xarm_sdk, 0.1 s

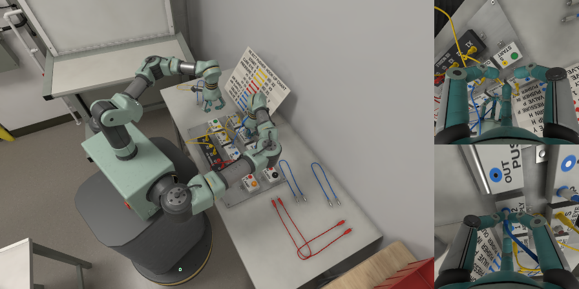R 597 -79 62, 0 3 -100, -46 89 2, 7, tips 0 -12 144, 7 7 144, -10 7 145. L 519 125 160, 0 0 -100, 42 91 0, 29, tips 0 22 133, 19 -11 133, -20 -11 133. Base. Camera -60 -489 1044, 41 40 -82, 71 -71 0
right.set_servo_cartesian([597.0, -79.1, 62.4, 178.7, 1.0, -152.5])
right.set_gripper_position(39)
right.move_thumb(0.0, -11.6, 144.4)
right.move_index(7.4, 6.5, 143.8)
right.move_middle(-10.0, 7.4, 144.6)
left.set_servo_cartesian([519.0, 125.0, 160.1, -179.9, -0.2, 155.1])
left.set_gripper_position(174)
left.move_thumb(0.0, 22.4, 132.7)
left.move_index(19.1, -11.4, 132.7)
left.move_middle(-20.0, -11.2, 132.6)
base.move(0.0, 0.0, 0.0)

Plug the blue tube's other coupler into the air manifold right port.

right.set_servo_cartesian([596.4, -79.9, 49.2, 178.7, 0.9, -152.5])
right.set_gripper_position(127)
right.move_thumb(0.0, 11.8, 129.0)
right.move_index(-20.0, -10.8, 120.1)
right.move_middle(18.9, -10.8, 119.9)
left.set_servo_cartesian([519.3, 125.0, 159.9, -179.9, -0.2, 155.1])
left.set_gripper_position(172)
left.move_index(18.9, -11.4, 132.7)
left.move_middle(-19.8, -11.0, 132.4)
